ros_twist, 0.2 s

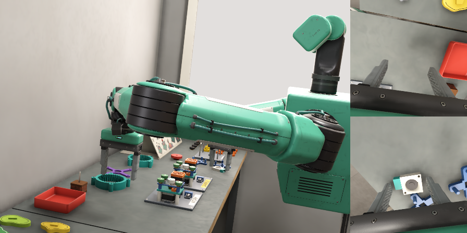R 382 -519 20, 0 0 -100, 93 -38 0, 68. L 578 161 129, 0 0 -100, 100 0 0, 80. Base. Camera 155 1282 493, 24 -96 -15, -96 -25 10

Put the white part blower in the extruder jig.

right_twist: {linear: {x: -0.002, y: 0.003, z: -0.029}, angular: {x: 0.00, y: 0.00, z: 0.00}}
right_gripper: {position: 0.068}
left_twist: {linear: {x: 0.000, y: 0.000, z: 0.000}, angular: {x: 0.00, y: 0.00, z: 0.00}}
left_gripper: {position: 0.080}
cmd_vel: {linear: {x: 0.000, y: 0.000}, angular: {z: 0.00}}
